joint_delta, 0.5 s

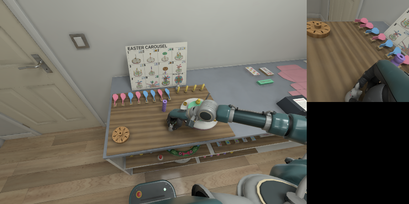R joints 56 76 -86 123 75 -31 13, 389 -155 50, -18 22 -96, 79 61 -1, 5, tips 15 31 124, 16 59 125, 7 44 70, -10 40 62, -21 40 56. Torso joints 754. Base. Camera 127 -16 619, 61 -9 -78, -15 -99 0

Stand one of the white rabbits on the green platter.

R514636536501751470250495t502510497i501490497m500500495r500500496l500501496 B500500500
